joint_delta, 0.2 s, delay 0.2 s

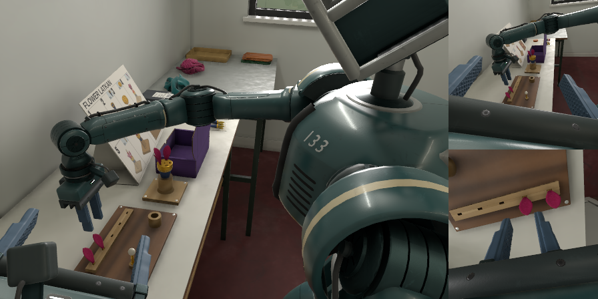R joints 80 13 -84 60 82 -92 50, 556 -76 100, -8 -2 -100, 6 100 -2, 32. L joints 15 39 25 119 -58 84 -56, 372 237 363, 23 -97 -7, -92 -19 -33, 110. Torso joints 396. Base. Camera 198 504 632, 10 -87 -47, -99 -14 5

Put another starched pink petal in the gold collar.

R482482493474484522472500 B500500500
